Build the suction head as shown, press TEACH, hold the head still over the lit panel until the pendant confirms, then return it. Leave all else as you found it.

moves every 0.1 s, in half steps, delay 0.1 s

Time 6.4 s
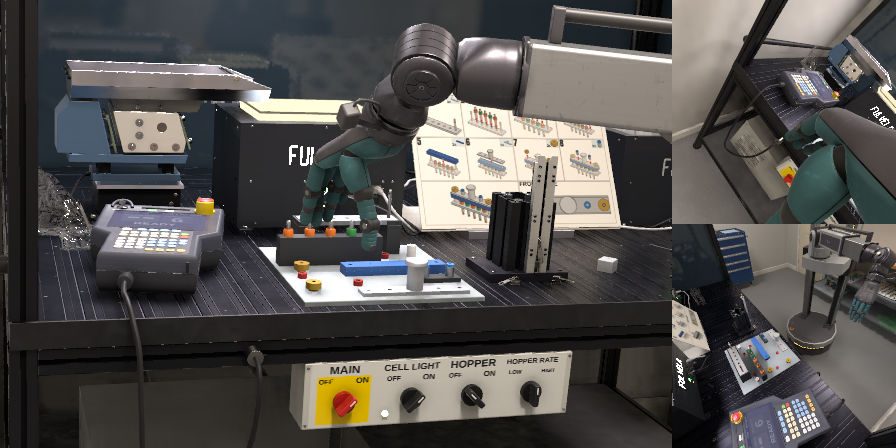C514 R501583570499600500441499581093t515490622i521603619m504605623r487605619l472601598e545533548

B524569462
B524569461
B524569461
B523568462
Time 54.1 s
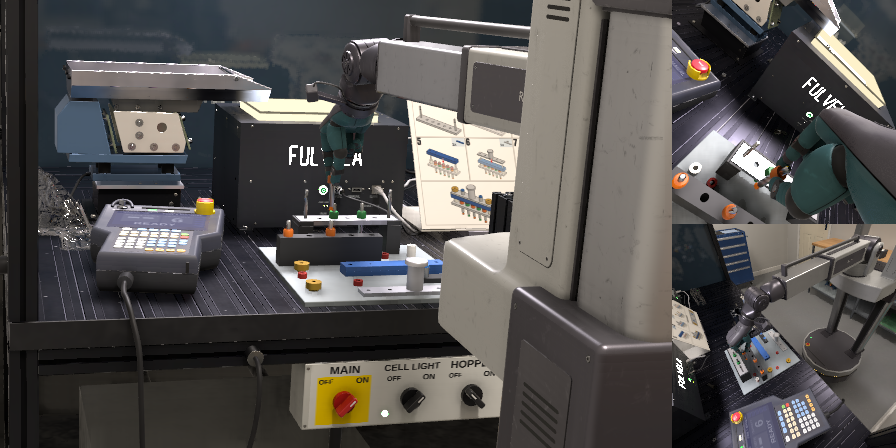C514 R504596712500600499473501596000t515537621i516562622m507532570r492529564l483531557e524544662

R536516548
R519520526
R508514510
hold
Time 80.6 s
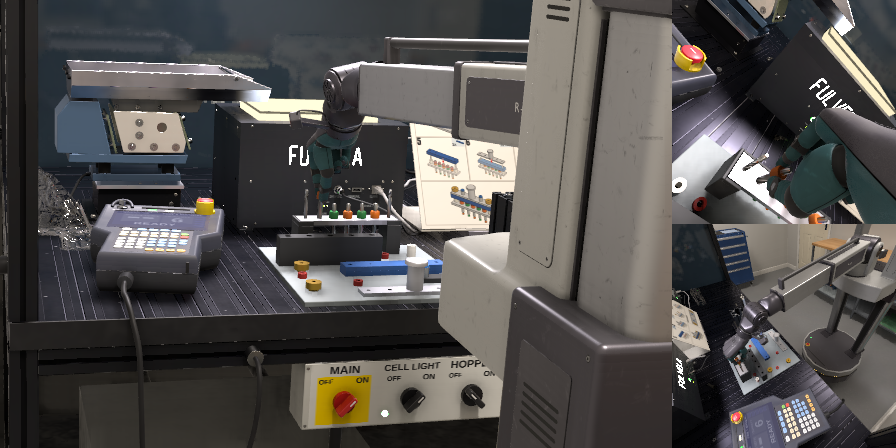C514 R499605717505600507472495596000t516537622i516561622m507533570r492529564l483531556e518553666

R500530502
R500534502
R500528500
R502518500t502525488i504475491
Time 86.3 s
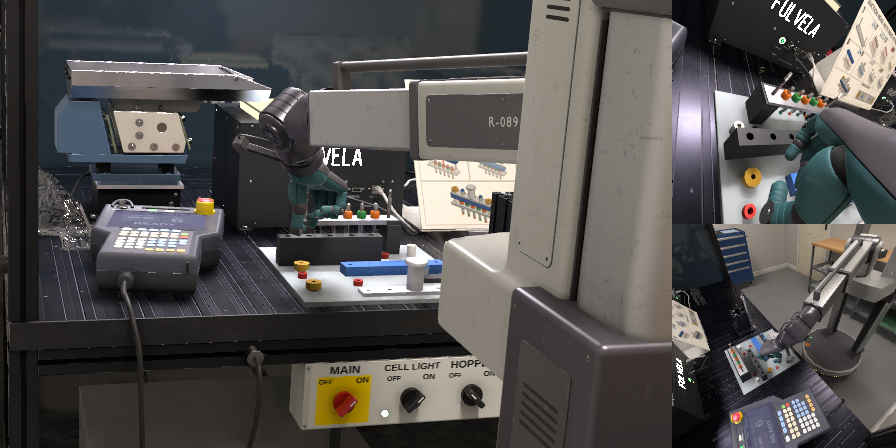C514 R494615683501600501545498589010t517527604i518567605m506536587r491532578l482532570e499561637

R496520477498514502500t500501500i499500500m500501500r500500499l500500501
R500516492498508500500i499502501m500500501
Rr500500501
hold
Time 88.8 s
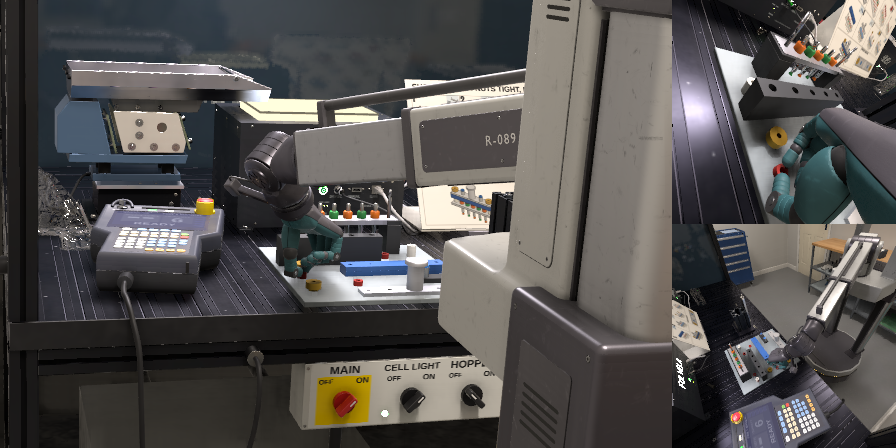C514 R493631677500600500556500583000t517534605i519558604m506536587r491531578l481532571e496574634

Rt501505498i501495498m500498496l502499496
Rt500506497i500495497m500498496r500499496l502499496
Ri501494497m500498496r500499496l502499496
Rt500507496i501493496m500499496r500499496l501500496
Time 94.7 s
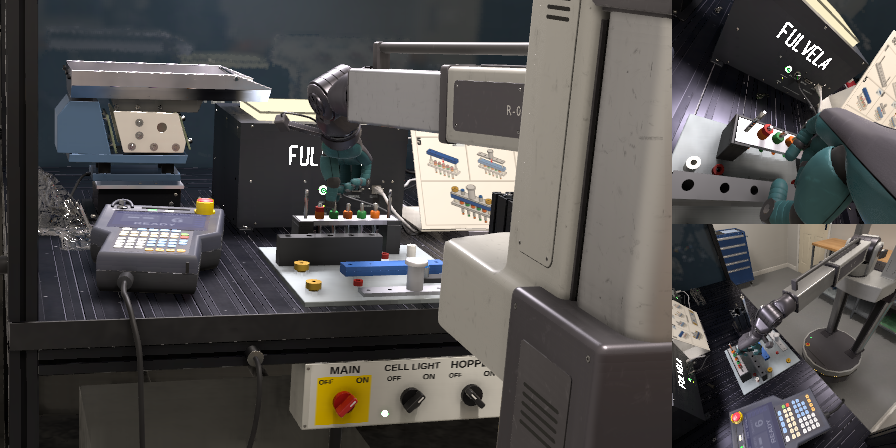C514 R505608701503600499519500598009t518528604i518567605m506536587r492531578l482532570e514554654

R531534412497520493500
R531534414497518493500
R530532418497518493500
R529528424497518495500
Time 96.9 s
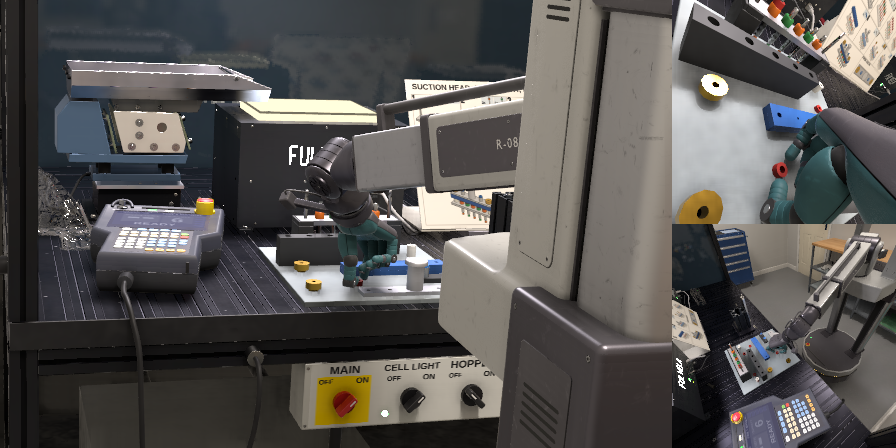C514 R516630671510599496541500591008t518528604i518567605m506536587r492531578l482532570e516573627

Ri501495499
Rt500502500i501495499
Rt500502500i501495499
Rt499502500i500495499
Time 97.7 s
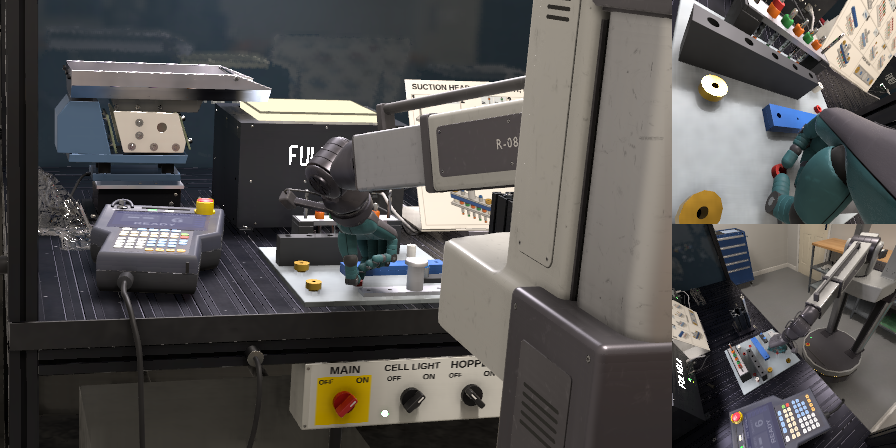C514 R516630671510599496541500591000t517534605i519556604m506536587r492531578l482532570e516573627

Rt501505497l501499496
Rt500506497i501493497m500498496r500499496l502499496
Ri501492496m500498496r500499496l502500496
Ri501493496m500498496r500499496l502500496
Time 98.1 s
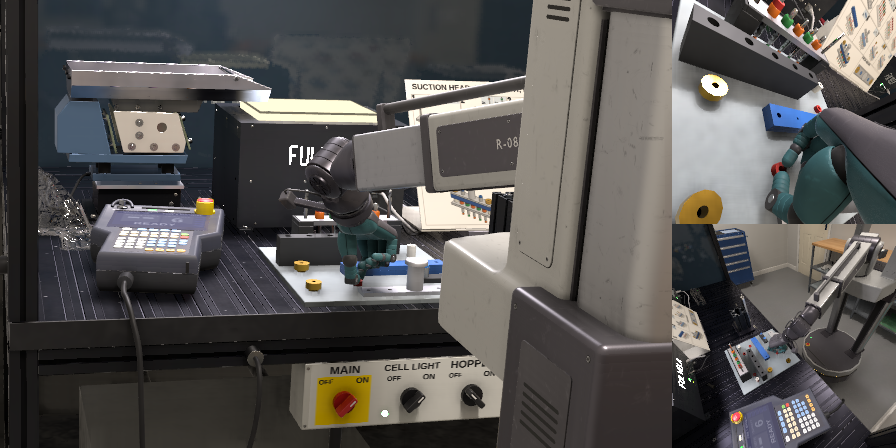C514 R516630671509599496541500591000t518536604i519557604m506534583r492530575l483531566e516573627

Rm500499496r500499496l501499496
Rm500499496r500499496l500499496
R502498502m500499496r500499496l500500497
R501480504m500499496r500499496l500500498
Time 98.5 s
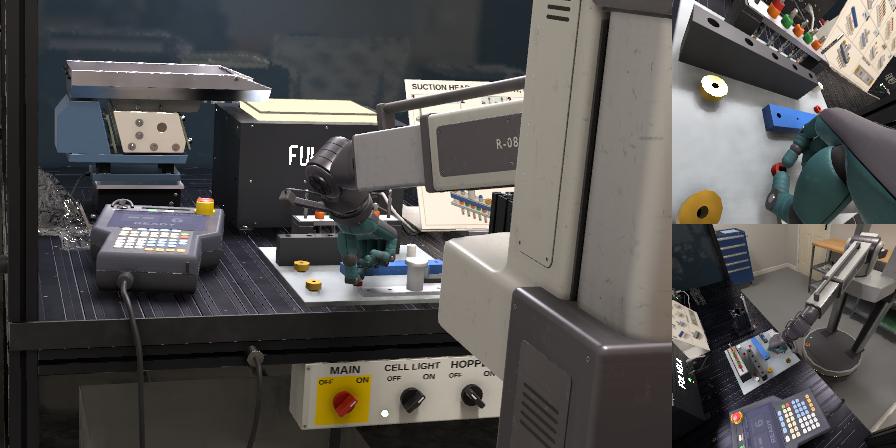C514 R516630671509599496541500591000t518536605i519557604m507533578r492529571l484530561e516573627

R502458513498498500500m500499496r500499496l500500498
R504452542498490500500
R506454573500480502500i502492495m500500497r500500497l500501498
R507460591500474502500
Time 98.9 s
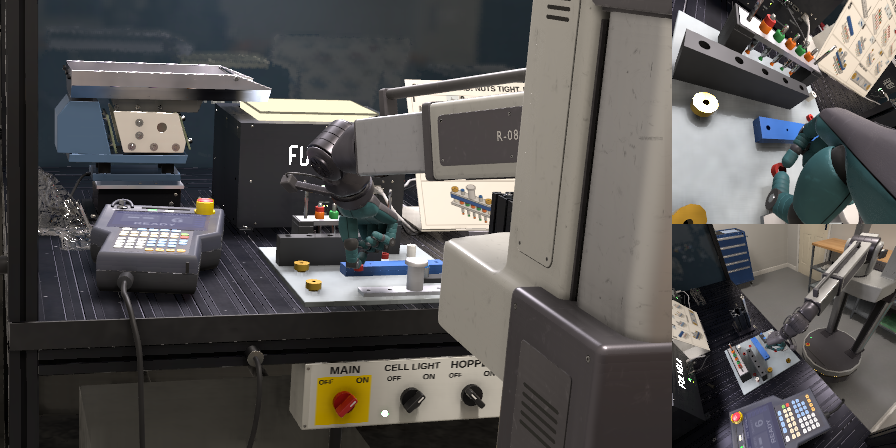C514 R516623675510599495538501593000t518536605i519557604m507532573r492528567l483530558e517567630

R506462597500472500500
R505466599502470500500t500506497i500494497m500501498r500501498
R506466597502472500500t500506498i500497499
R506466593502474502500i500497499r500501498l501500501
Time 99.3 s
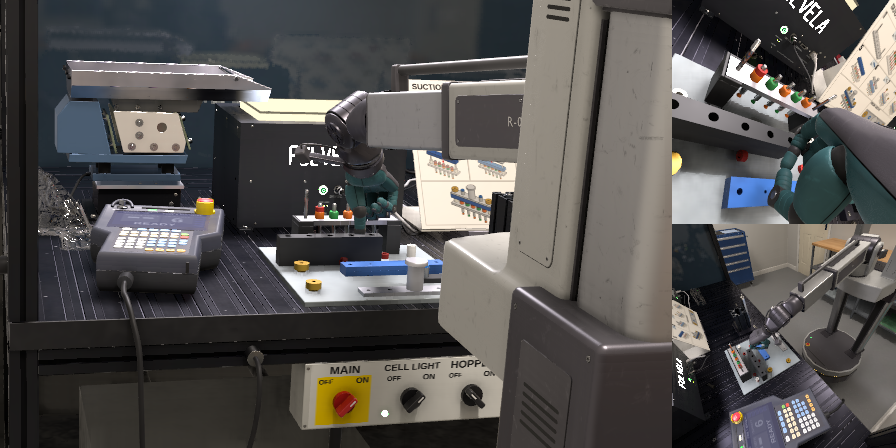C514 R517615695510599497519501598000t518539602i521551600m507532571r492528565l483531556e521560647

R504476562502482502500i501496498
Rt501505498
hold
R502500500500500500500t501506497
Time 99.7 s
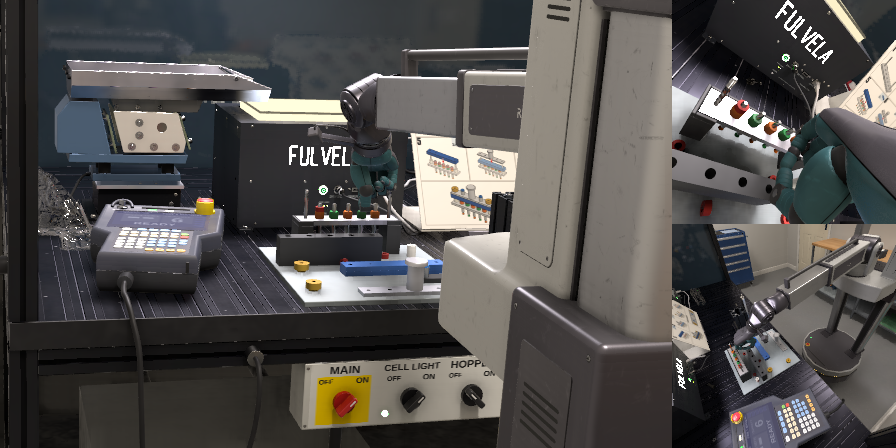C514 R518610708510599498506501600000t517541603i521551601m507533570r492529564l483531556e525556658

Rt501503498i500499498m500500502r499500501l500500502
Rt500495500i499506501m500501508r499500503l500501505
Rt500491500i498514504m500501513r499502508l500499510
Rt499488502i498516504m500502512r500501507l500500508
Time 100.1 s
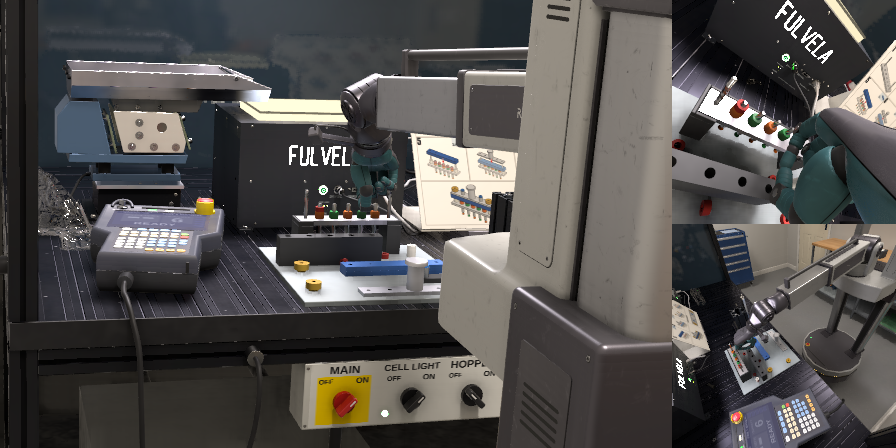C514 R518610708510599499506501600000t518540603i521552601m507533572r492529566l483531558e525556658

Rt500490503i497512503m499503509r500501504
Rt500494501i498505501m499503505r500501503l500500503
Rt501498499r500501503l500500502
Rt500500499l500501502
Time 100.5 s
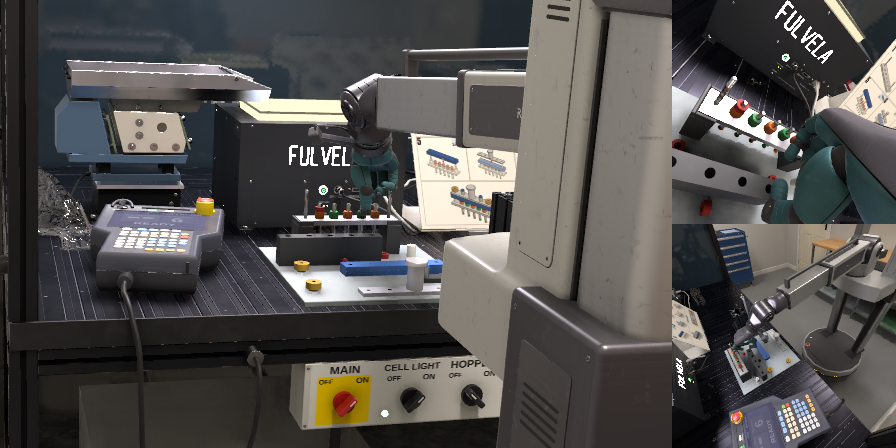C514 R518610708510599499506501600009t517528605i518568605m506536586r492530574l483531565e525556658

R500486502r499501502l500501502
R500470502r499500502l500501502
R502464500l500501502
R502468500r500500501l500501502
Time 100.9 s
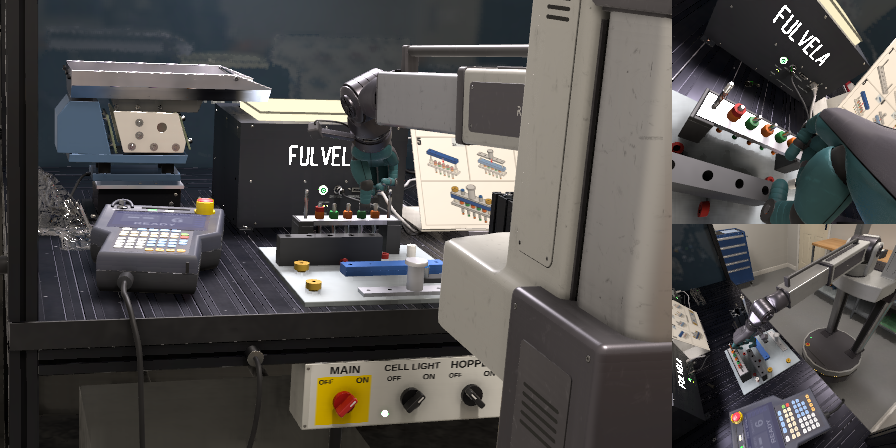C514 R517607708510599499506501600009t517528604i518568605m506536586r491531577l482532568e525554658

R502480500l500501502
Rl500500502
hold
hold
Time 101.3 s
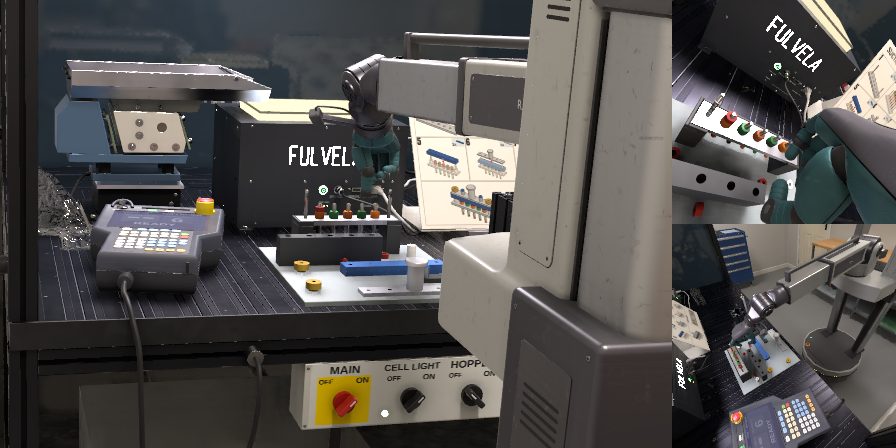C514 R518603708510599499506501600009t517528604i518568605m506536586r491532579l482532570e525550658

R500494500500506502500t500497500i500502500
R497490495499514504500t499494501i499506500
R493498493500522508500t499492502i499509500
R492508488500528510500t498490503i498510502
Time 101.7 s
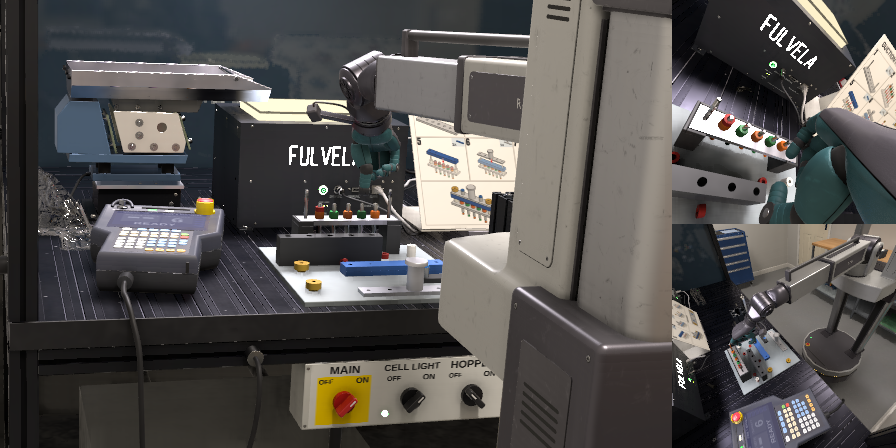C514 R517602707508600498513501599015t517524604i517572605m506536586r491532579l482532570e524549658

R490514488500532512500t499491504i498509504
R490514488500534512500
R490514488500534512500
R491514486500534510500
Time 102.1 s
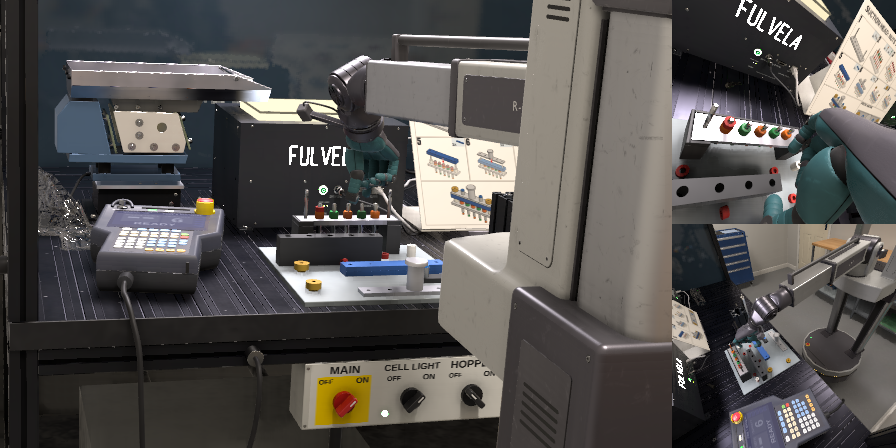C514 R514605704498600497536503593030t516514609i515582609m506536586r491532579l482532570e520551656

R491514486500534510500
R491514486500534512500
R492514486500532512500
R490514488500532512500
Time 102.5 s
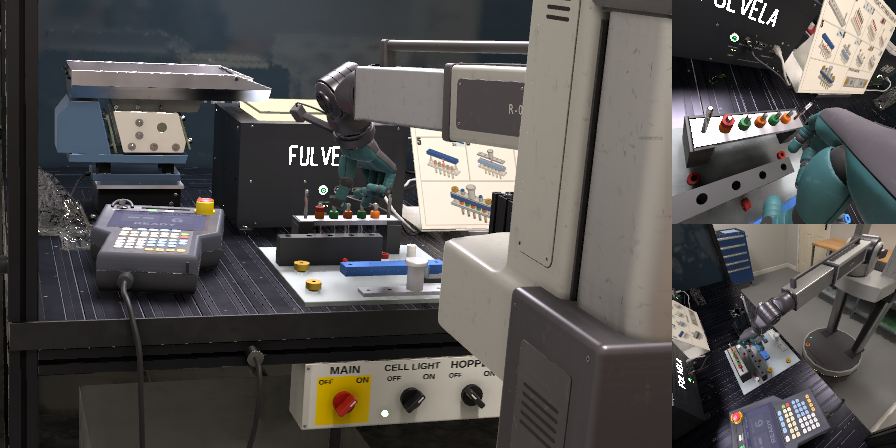C514 R512608701489599499557507582031t516514609i515583609m506536586r491532579l482532570e516553655

R490514488500534512500
R491514486500534512500
R491514486500534512500
R491514486500532510500
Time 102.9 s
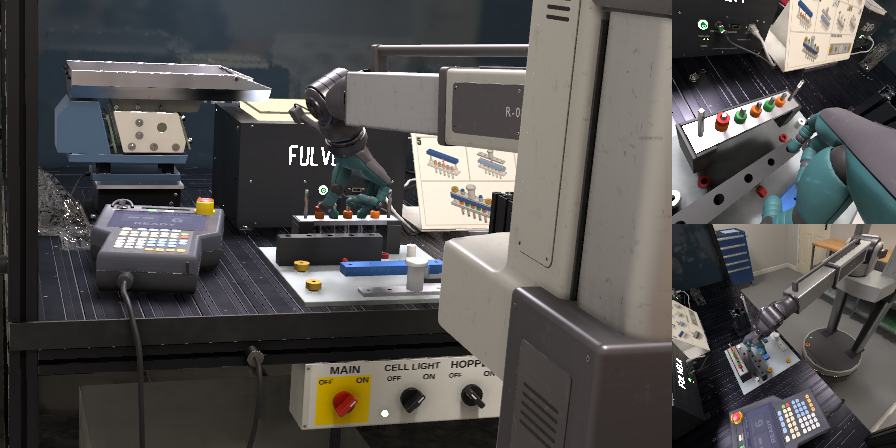C514 R509611698480598503575513565031t516514609i515583609m506536586r491532579l482532570e513555654

R491514486500532510500
R492512488500530510500
R494510491498522508500
R495506495499514506500
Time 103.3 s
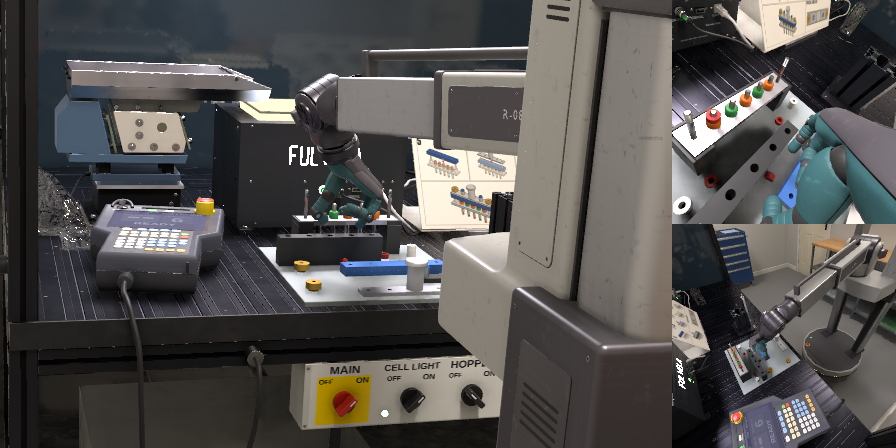C514 R507613695474596509586519547031t516514609i515583609m506536586r491532579l482532570e510557653

R498502498499508504500
hold
hold
hold
R502506502504506499500t500503498i501496496
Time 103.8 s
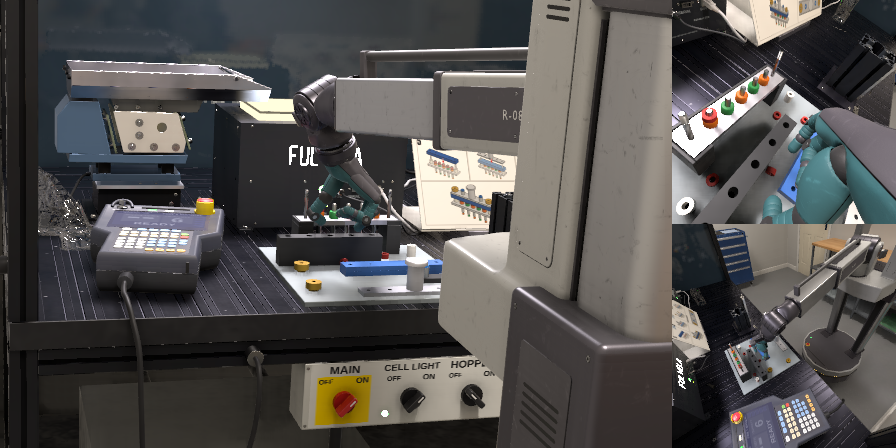C514 R506614695473596510588521542031t516514609i515583609m506536586r491532579l482532570e509557653

R501512504508514500500t500505497i501495496
R501520504513522498500i501495496
R503524505515524499500t500501500i500500499
R503532505513520498500t501504499i501496499m501499499r500499498l500500499
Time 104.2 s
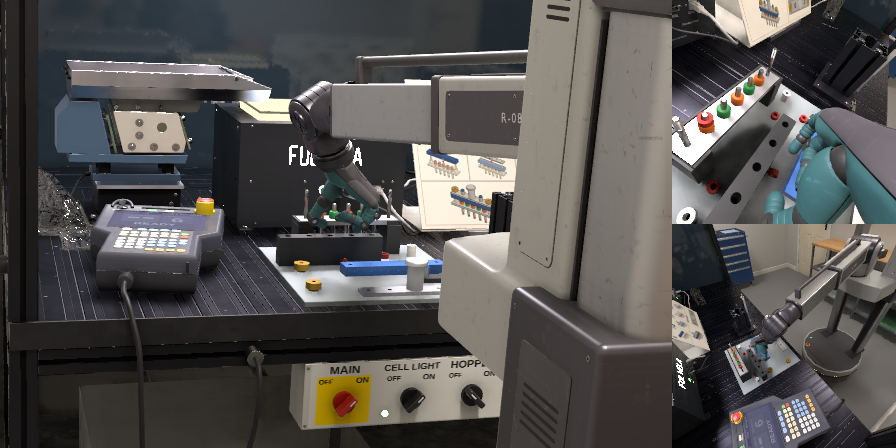C514 R506616695474595517592518535024t516518606i516578606m506536586r491532579l482532570e507560653

R503536505506512499500t501501499i500499500m501500500r500500499l500500501
R502532502t500502499i500498499l500500501
R502520502t500499500i499500500m500500501
R502510500
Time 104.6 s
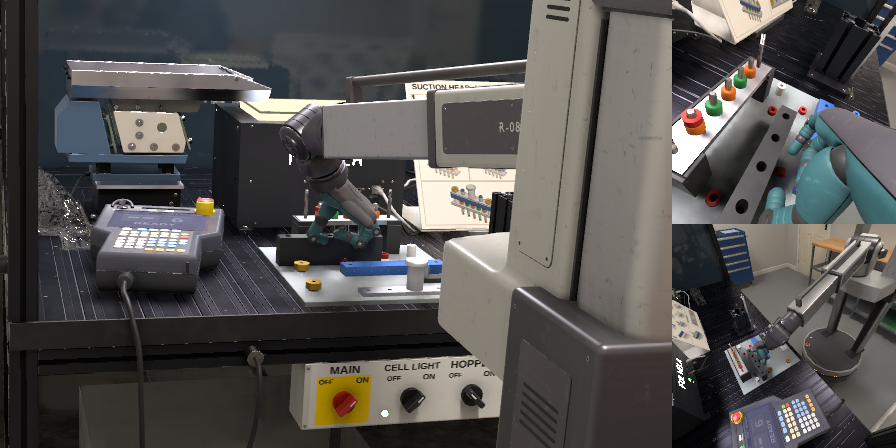C514 R507623696477594525595516527021t517520606i517576605m507536586r491532578l482532570e505567652

hold
hold
hold
R502508502502500500500
R502514502
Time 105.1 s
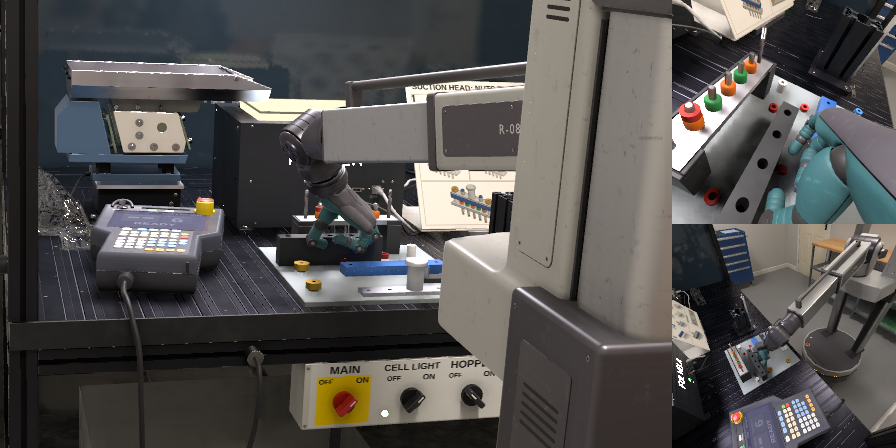C514 R507624696477594525595516527022t516519606i516576605m507536587r491532578l482532570e505569652

R498516500
R494512499
R491506496
R487498495
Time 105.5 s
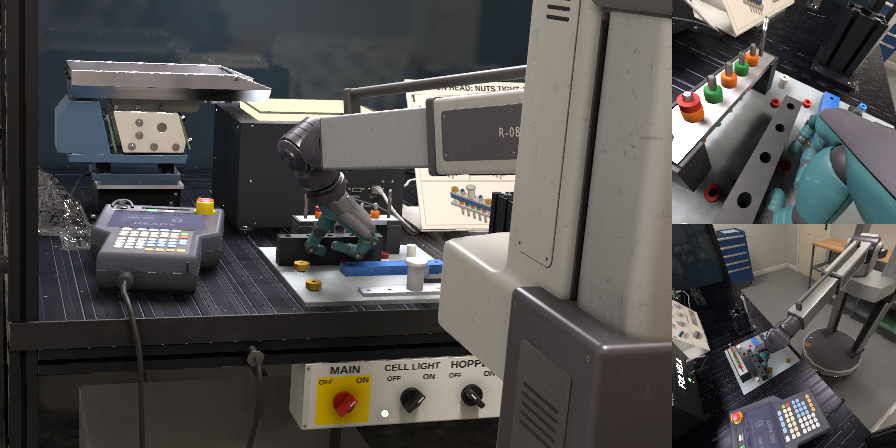C514 R506627696477594526595516527022t516519606i516576605m507536587r491532578l482532570e505571652

R485494495
R487490495
R493472497
R498454498
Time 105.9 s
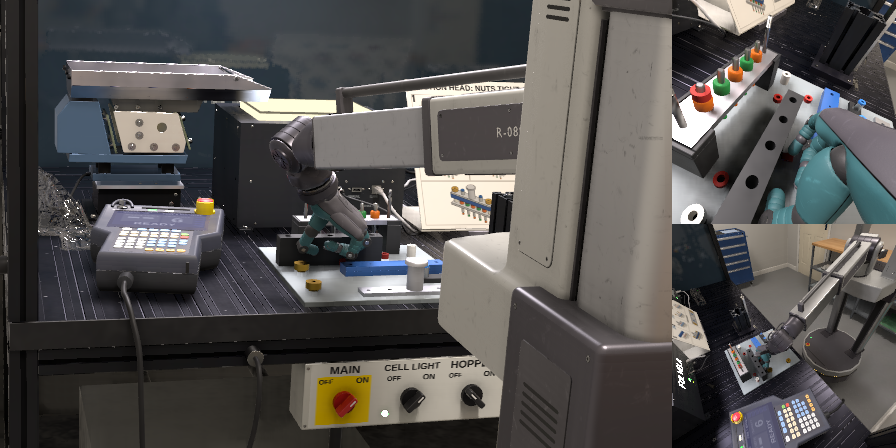C514 R503627695477594526595516527022t516519606i516576605m507536587r491532578l482532570e502571651

R502456498
R502470500
R502486500
hold
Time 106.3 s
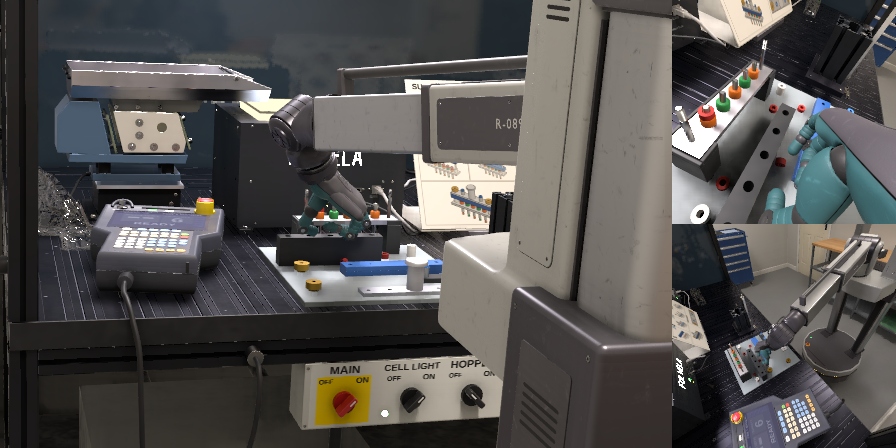C514 R502618694477594526595516527022t516519606i516576605m507536587r491532578l482532570e502563650

hold
R502500502
R504500503t500501499i500498500
R509508506497500495500t501504498i501495500
R516518511495500493500
R521528516496500491500t500502500i500498500m500500499l501500500
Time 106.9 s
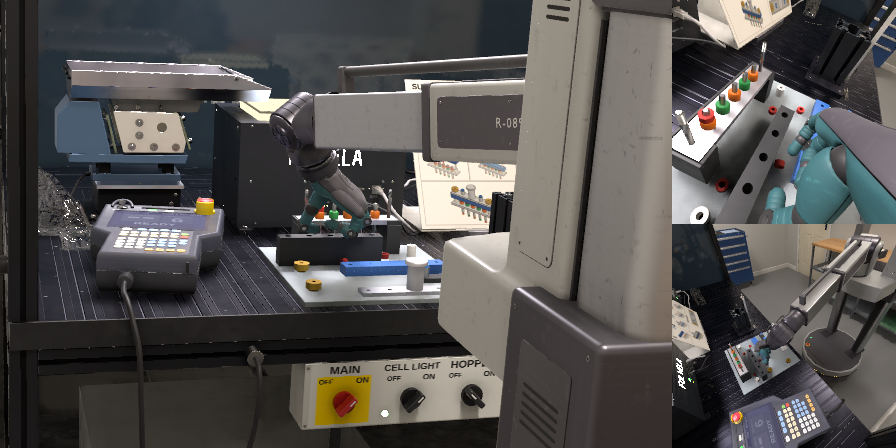C514 R503618694478594525595515527019t517521605i517574605m507536587r491532578l482532570e502564651

R524534515496500491500t500505499i500495499m500499497r500499496l501500498
R517536509t500501500i500499500m499500500r500500499l500501500
R507534503t500503499i500497499m500500499r500499499l500501500
R502526500t500499500i500502500m500501502r500500501l500501502
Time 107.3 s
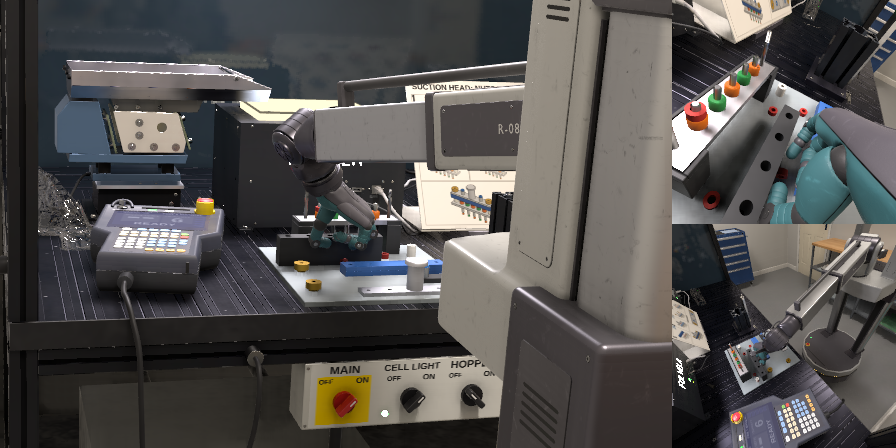C514 R507625697483596522596510527012t517525604i517570605m506535585r491531577l482532569e503570654

R500516502
R498506500
R494500497
R491498496
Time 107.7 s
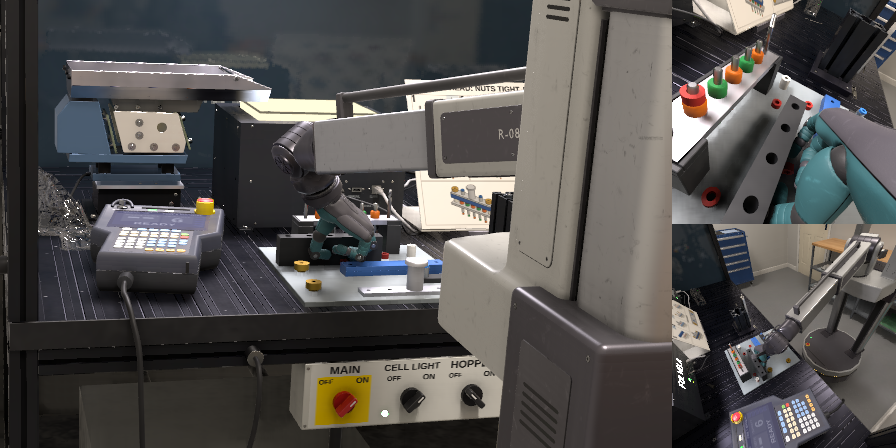C514 R507629697483596523596510527014t517525604i517571605m506536587r491531578l482533570e502573654

R491498496
R491498496
R491496496
R491496496
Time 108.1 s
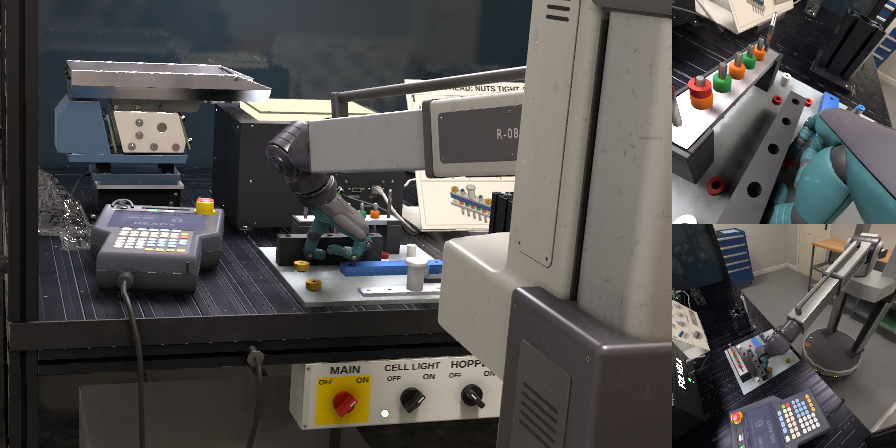C514 R505629696483596523596510527014t517525604i517571605m506536587r491531578l482533570e500573653

R493498497
R494498497
R496496499
R500488500
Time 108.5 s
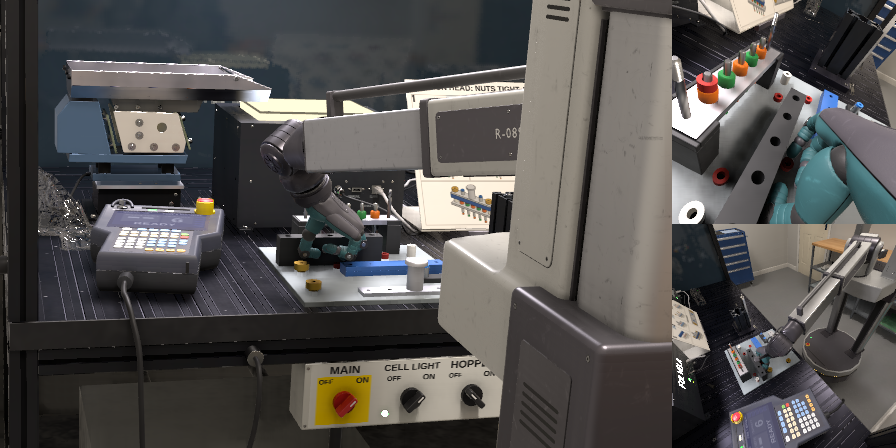C514 R503628695483596523596510527014t517525604i517571605m506536587r491531578l482533570e499573653

R502478500
R502468500
R502464500
R502470502
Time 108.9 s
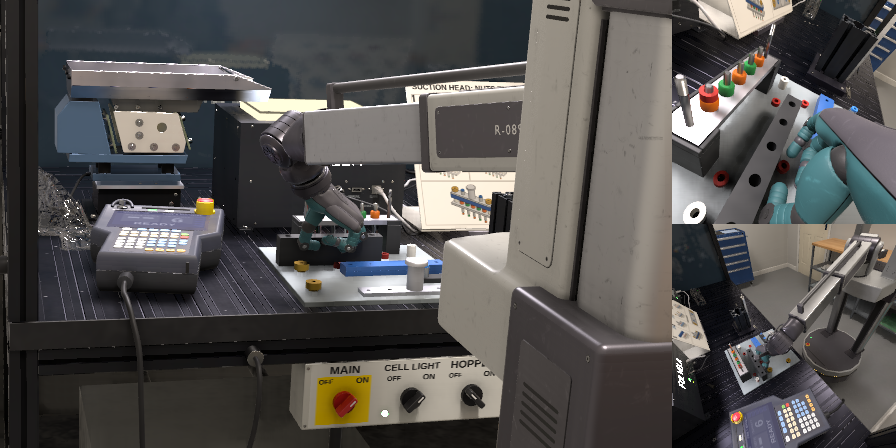C514 R503624695483596523596510527014t517525604i517571605m506536587r491531578l482533570e499569652

R502478502
hold
hold
R500500500
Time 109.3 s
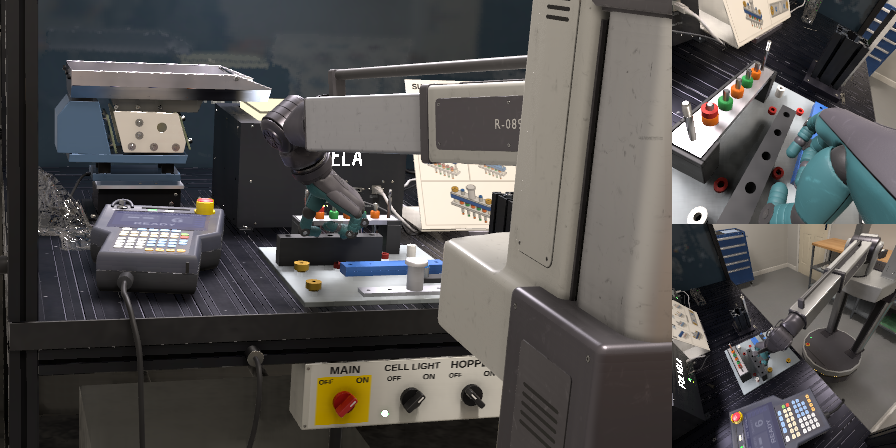C514 R503619695483596523596510527014t517525604i517571605m506536587r491531578l482533570e499565652

hold
R502500500498500500500t500501500i500499500
R508500502495498495500t500504500i500496500
R512500502492498490500t500502500i500498500m500500499r500500499l501500500
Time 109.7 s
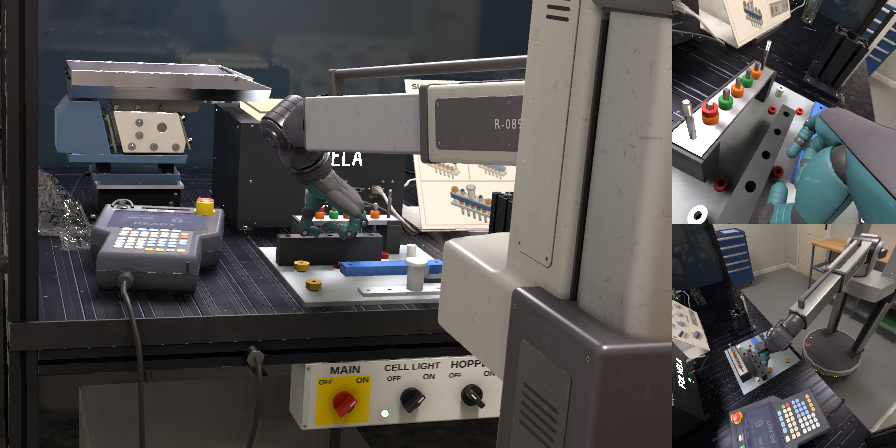C514 R503619695484596522596510527014t517525604i517571605m506536587r491531578l482533570e499565652

R516500503487500485500m499500500
R518500503485500483500m499500500
R515500505489500486500t500501499i500497499m500500499
R510500502492500490500t501500500i500499500m501500500l500500501
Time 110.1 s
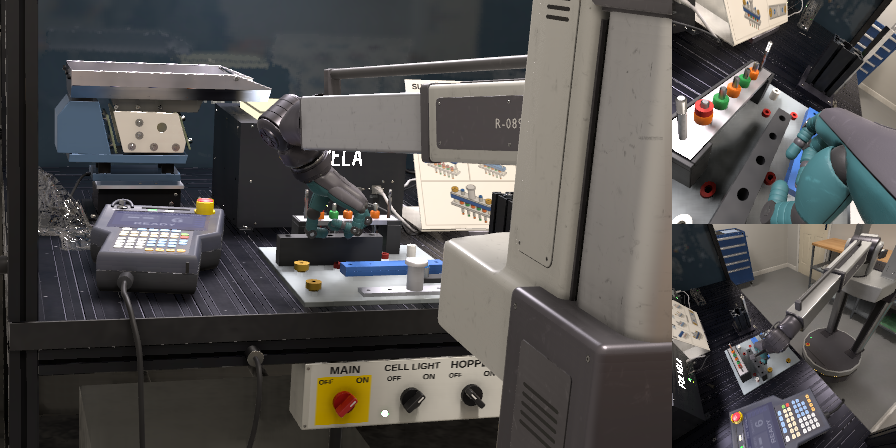C514 R506619695493599514596503527011t517527604i517569605m506536587r491532578l482532570e497565656

R506500501t500501500
Rt500503500i500497500m500499499r500499498l501500499
Rt500501500i500499500m500500501r500499500l501500501
Rt500503499i500497499m500500499r500499498l501500499
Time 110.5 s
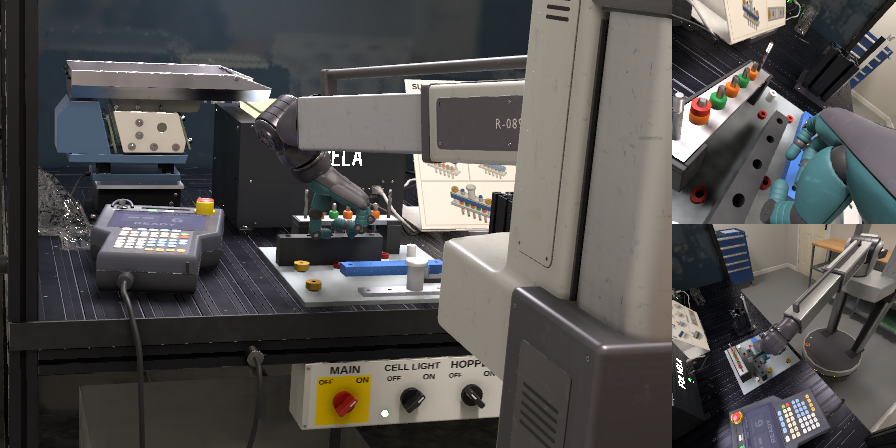C514 R507620695497599510596500527009t517528604i518568605m507536586r491531578l482532570e496565658

R502502500t500499501i500501501m500501501r500500501l500500501
R502518500t500499501
R504538503498498500500r500501500
R504544503
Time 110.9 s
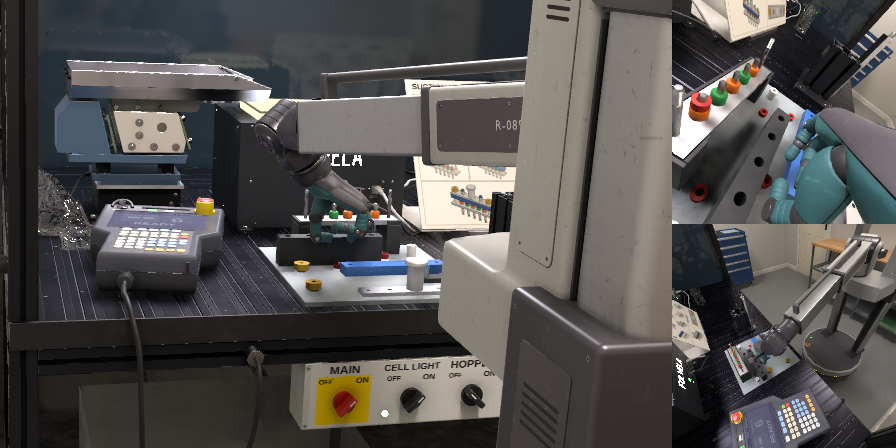C514 R507622695497599510596500527008t517529604i518567605m507536586r491531578l482532570e496567658

R502540502
R502530500
R502520500
R502510500
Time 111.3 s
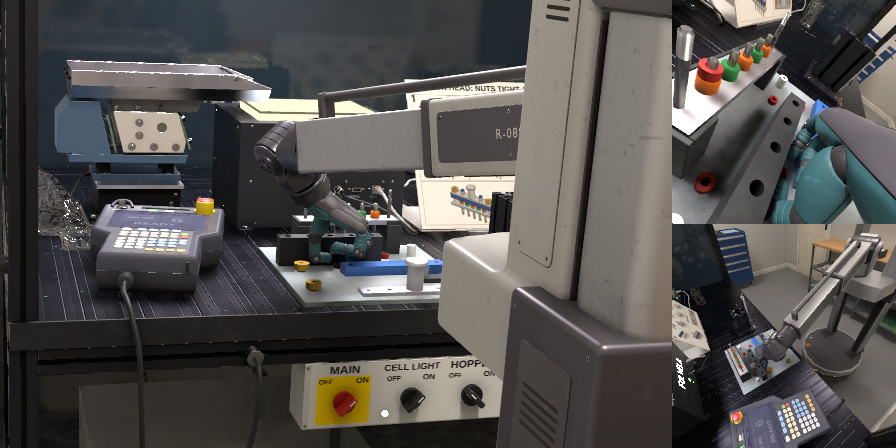C514 R507630695498600509596500528008t517528604i518567606m507536587r491532578l482532570e496574659

hold
hold
Rt500504500i500496499
Rt500505500i500495499
Ri500495499
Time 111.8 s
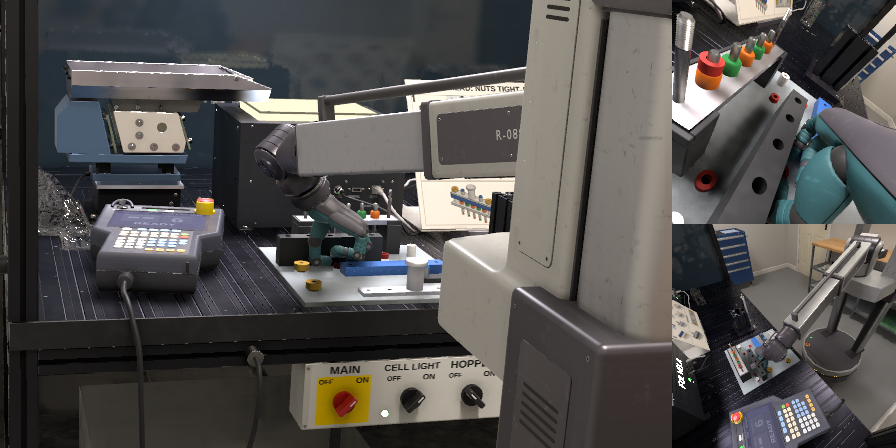C514 R507631695497600510596500528006t517530604i518565605m507536587r491532578l482532570e496575659

Ri501495499
Ri501495499
Rt500501500i501495499
Rt500503500i500495499
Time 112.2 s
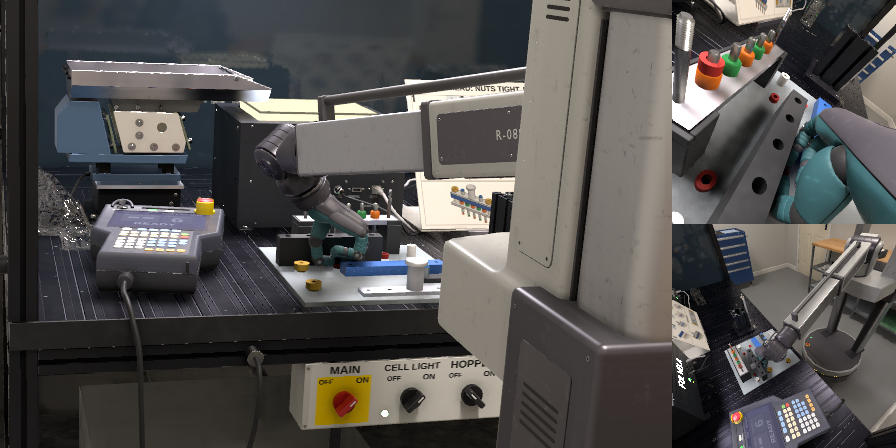C514 R507631695497600510596500528000t517534604i519559604m507536587r491532578l482532570e496575659

Rt500504500i500496499
Rt500501499i500499499
Rt501503497i501497498m500499498r500499497l501500498
Rt501504497i501495497m500498496r500499496l502499496
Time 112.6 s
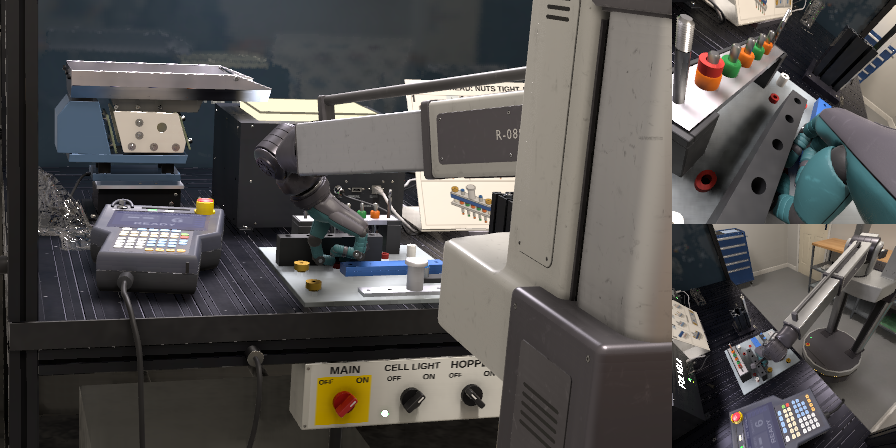C514 R507631695497600510596500528000t517534605i519557604m507536587r491532578l482532570e496575659

Rt500506497i501493497m500498496r500499496
Rt499506496i501493496m500498496r500499496l502499496
Rm500498496r500499496l501499496
Rm500498496r500499496l501499496
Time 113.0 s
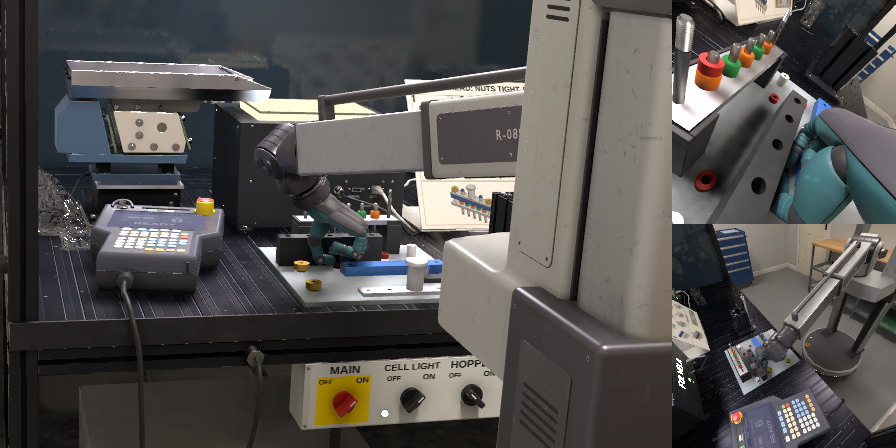C514 R507631695497600510596500528000t518535605i519557604m507534582r492530574l483531565e496575659

Rm500499496r500499496l501500496
Rm500499496r500499496l501500497
R502488502m500499496r500499496l501500497
R502464502m500499496r500499496l500500498
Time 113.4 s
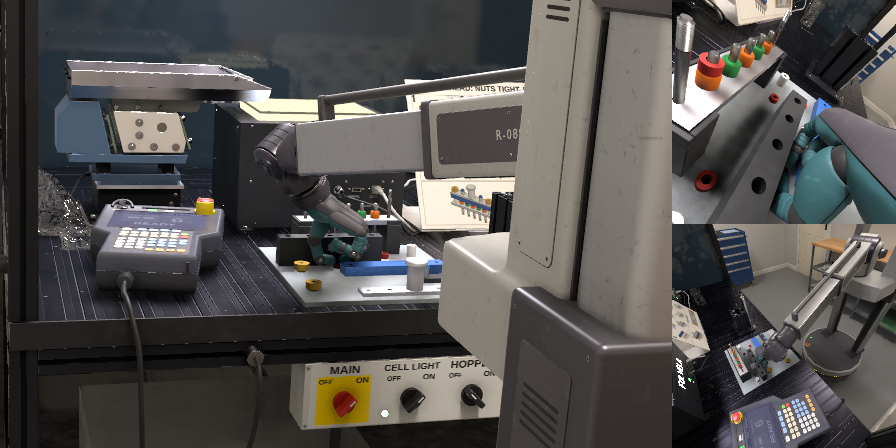C514 R507631695498600510596500528000t518536605i519557604m507533577r492529569l484530560e496575659

R502434502m500499496r500500496
R501410504
R502416513500494500500m500500497r500500496l500501499
R501446527500480500500
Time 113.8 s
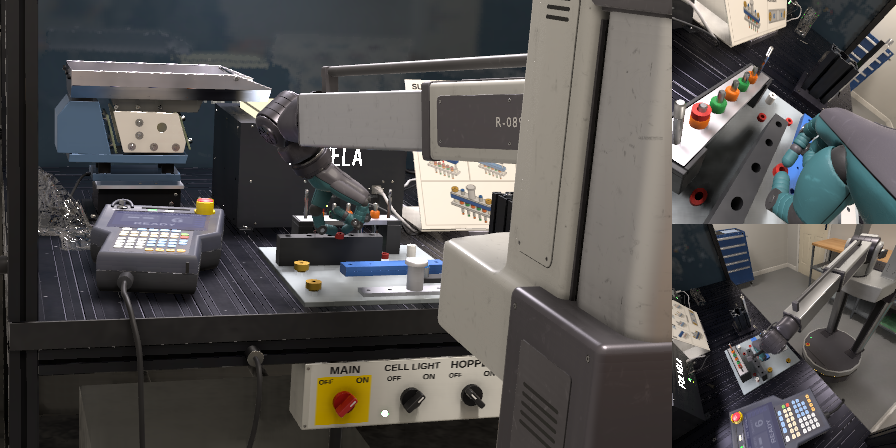C514 R507616695497599510596500528000t518536605i519558604m507531573r492529566l483530558e496564659

R501472539500468500500
R499484545500462500500m500501498
R497486546502462502500
R497486546502462502500
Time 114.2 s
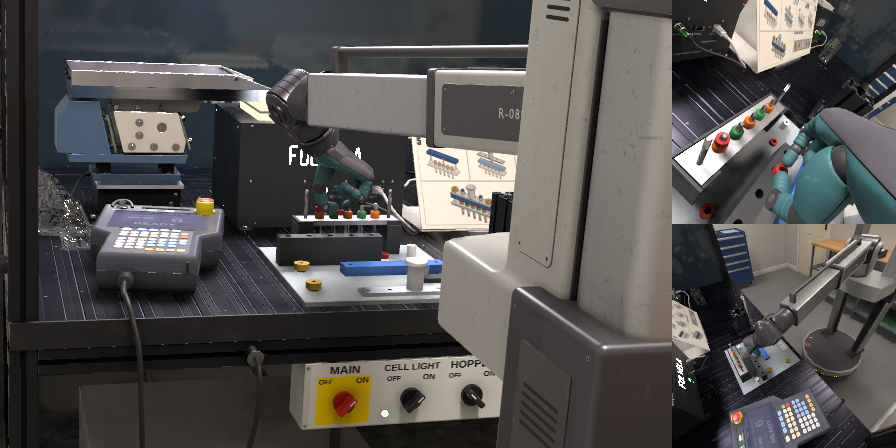C514 R507610703496600508587500549000t518536605i519558604m507532570r492529564l483531557e499557661

R499486547502462500500
R499486547502464500500
R499488547500464502500
R497490544500464502500
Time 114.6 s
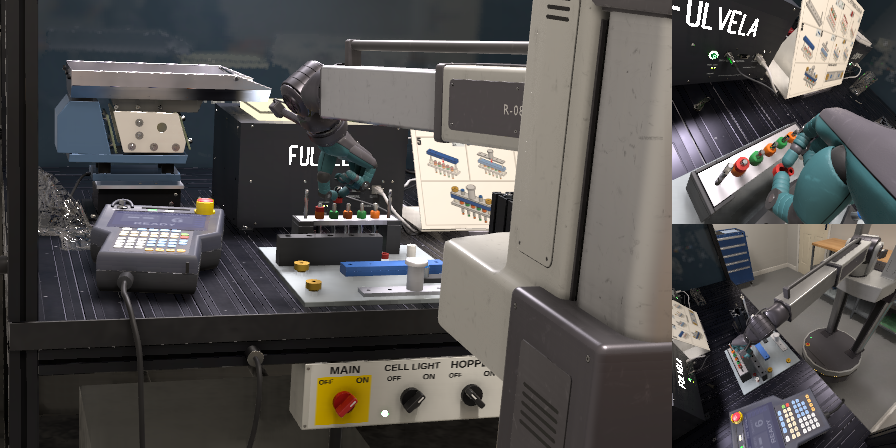C514 R506607713493600507571500571000t518536605i519558604m507533570r492529564l483531557e504554665

R499496536502470500500
R500508522502482500500
R500512510502492502500
R501508504
